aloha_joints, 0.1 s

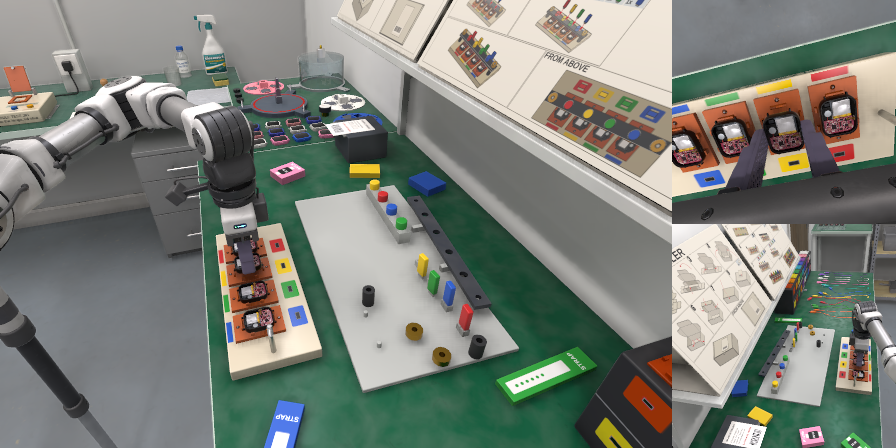R joints -61 93 79 129 80 97 111, 604 -24 55, 0 0 -100, 1 100 0, 37. Torso joints 573. Base. Camera 601 -566 506, 23 77 -59, 95 -30 -2
[-1.063, 1.630, 1.373, 2.254, 1.399, 1.689, 1.946, 0.33, 0.573, 0.000, 0.000, 0.000]

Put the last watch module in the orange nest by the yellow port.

[-1.071, 1.618, 1.384, 2.265, 1.417, 1.677, 1.947, 0.30, 0.573, 0.000, 0.000, 0.000]
